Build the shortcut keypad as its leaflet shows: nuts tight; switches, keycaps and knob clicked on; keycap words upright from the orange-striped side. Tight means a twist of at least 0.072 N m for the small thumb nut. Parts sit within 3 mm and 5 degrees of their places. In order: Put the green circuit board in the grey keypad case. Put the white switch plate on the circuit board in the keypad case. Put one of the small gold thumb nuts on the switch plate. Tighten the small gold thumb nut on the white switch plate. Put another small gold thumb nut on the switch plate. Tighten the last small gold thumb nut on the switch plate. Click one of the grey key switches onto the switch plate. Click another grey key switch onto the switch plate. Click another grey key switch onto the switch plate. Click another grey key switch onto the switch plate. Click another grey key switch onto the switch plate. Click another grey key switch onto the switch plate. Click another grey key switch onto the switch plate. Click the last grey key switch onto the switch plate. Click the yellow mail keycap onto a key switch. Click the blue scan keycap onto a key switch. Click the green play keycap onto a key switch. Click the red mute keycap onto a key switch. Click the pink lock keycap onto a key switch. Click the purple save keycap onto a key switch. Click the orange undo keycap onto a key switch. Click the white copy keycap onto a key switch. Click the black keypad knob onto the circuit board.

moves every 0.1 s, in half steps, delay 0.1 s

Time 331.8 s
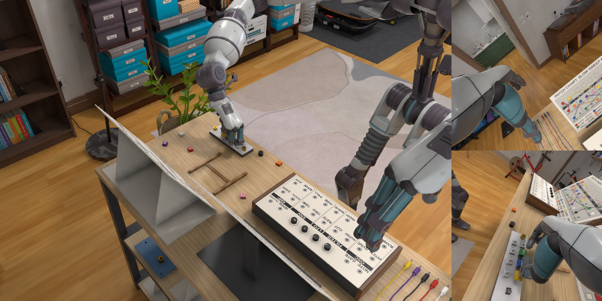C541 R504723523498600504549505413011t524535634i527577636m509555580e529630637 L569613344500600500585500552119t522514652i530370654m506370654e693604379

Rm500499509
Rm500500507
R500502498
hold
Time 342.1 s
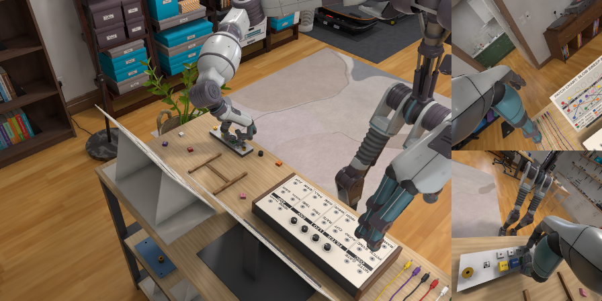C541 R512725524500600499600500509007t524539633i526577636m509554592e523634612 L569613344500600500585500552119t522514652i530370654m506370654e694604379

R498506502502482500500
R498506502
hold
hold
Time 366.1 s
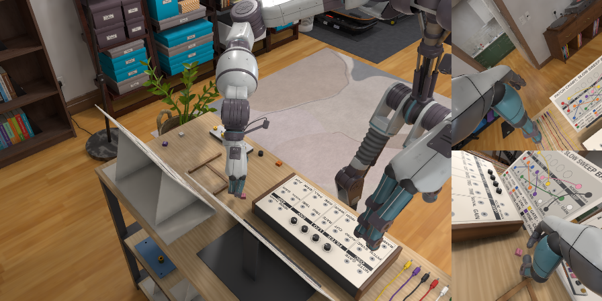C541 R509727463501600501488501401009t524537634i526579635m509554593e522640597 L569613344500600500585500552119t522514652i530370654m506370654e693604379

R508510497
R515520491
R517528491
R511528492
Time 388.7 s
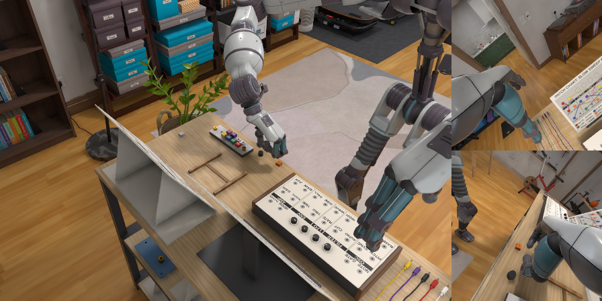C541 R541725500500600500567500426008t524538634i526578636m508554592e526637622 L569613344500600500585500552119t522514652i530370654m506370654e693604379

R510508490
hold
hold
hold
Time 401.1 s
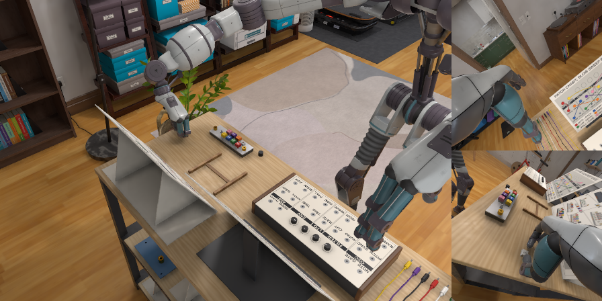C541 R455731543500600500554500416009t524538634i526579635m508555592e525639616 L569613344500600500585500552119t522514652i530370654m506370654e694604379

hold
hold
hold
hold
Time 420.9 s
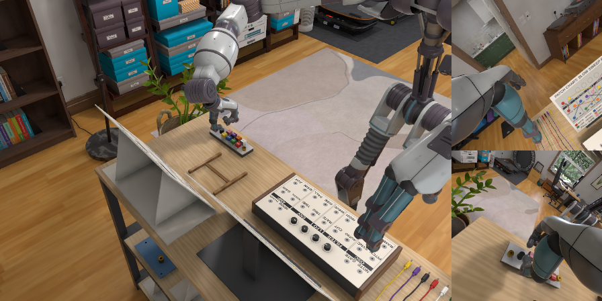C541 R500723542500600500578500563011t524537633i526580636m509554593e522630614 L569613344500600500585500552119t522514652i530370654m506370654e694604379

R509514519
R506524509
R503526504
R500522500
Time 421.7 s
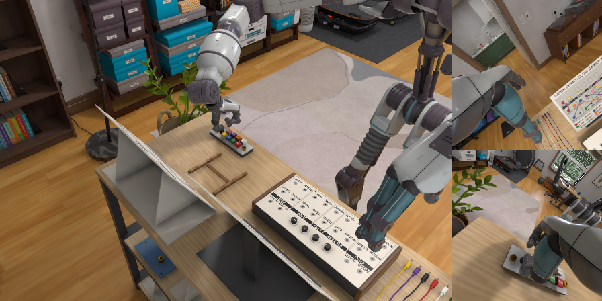C541 R500727544499600499578501562009t524538629i526580636m509554593e523632616 L569613344500600500585500552119t522514652i530370654m506370654e694604379

hold
Rt500497506
R503522504t499494507i499502499
R505508503t499489507i499506499
R505488503t500484507i499509499e498488500
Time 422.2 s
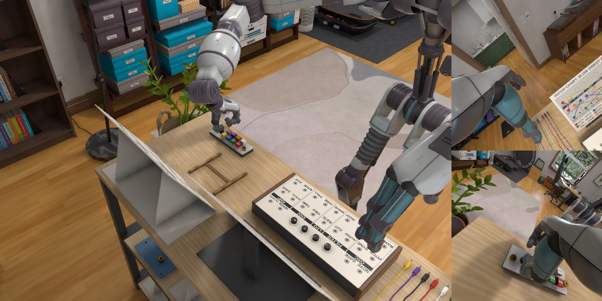C541 R500727544498600499578502562009t524538630i526580636m509554593e523632616 L569614344500600500585500552119t522514652i530370654m506370654e693604379

R507452503t500484506i499509500e496472511
R511414502502502498500t499484504e498460521
R521392506t500497498e500454533
R532392510t500503497e502456536
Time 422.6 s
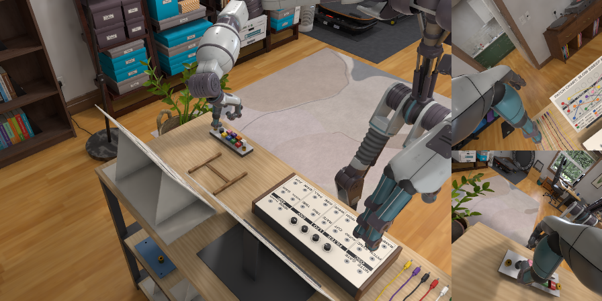C541 R502715545500600500579501562033t524519637i525590635m509554593e523624621 L568613344500600500585500552119t522514652i530370654m506370654e693604379

R546424516502502498500t501506497e507470537
R554462519t500504498e511484537
R548494516
R533508512
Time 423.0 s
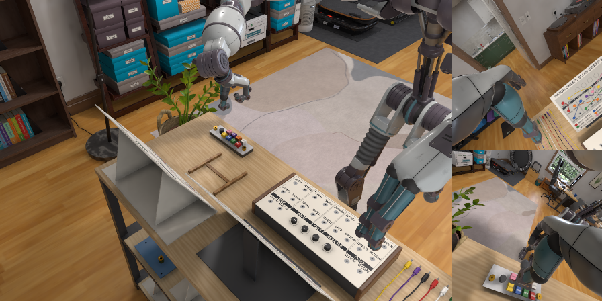C541 R511701547499600500579501561028t524525634i525591635m509554593e524620627 L569613344500600500585500552119t522514652i530370654m506370654e694604379

R517508505
hold
R502500500
hold
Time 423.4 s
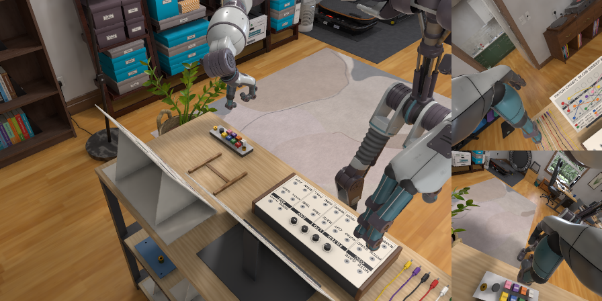C541 R515702549500600500579500561027t524525633i525591635m509554593e525621630 L569613344500600500585500552119t522514652i530370654m506370654e694604379

hold
hold
hold
hold
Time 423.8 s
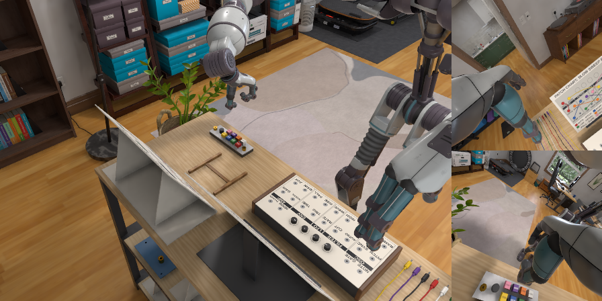C541 R515702549500600500579500561027t524525633i525591635m509554593e525621630 L569613344500600500585500552119t522514652i530370654m506370654e694604379

hold
R500502500
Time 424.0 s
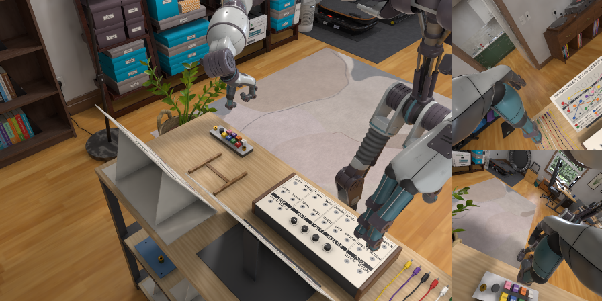C541 R515702549500600500579500561027t524525633i525591635m509554593e525621629 L569613344500600500585500552119t522514652i530370654m506370654e694604379

hold
hold
hold
hold
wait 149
done
